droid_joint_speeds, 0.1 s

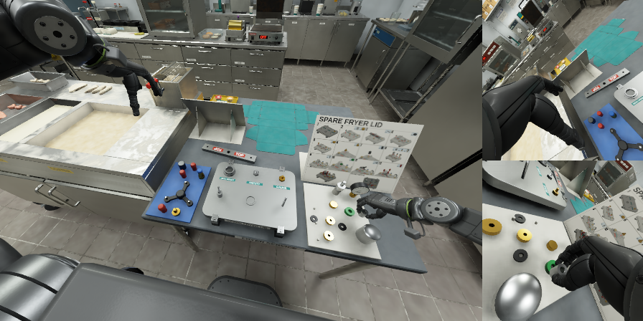R joints 85 82 -119 99 114 -26 -47, 441 -383 875, 0 0 -100, 74 67 0, 14, tips 13 26 104, 20 52 105, 5 54 105, -8 34 50, -18 33 45. L joints 155 72 -131 116 91 -73 41, 468 321 1224, 0 0 -100, -100 0 0, 81, tips 13 11 103, 20 -89 104, 5 -90 105, -9 -34 56, -18 -33 50. Torso joints 772. Base. Camera 129 13 1439, 64 12 -76, 18 -98 0

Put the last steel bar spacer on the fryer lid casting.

[0.16, -0.13, 0.00, 0.65, -1.46, -0.05, 1.76, 1.00, 0.000, 0.011, -0.005, -0.004, -0.017, -0.002, 0.004, -0.012, -0.005, 0.000, 0.004, -0.011, 0.000, 0.000, 0.000, 0.00, 0.00, 0.00, 0.01, 0.00, 0.00, 0.00, 0.00, 0.000, 0.000, 0.000, 0.000, 0.000, 0.000, 0.000, 0.000, 0.000, 0.000, 0.000, 0.000, 0.000, 0.000, 0.000, 0.000, 0.000, 0.000, 0.00]
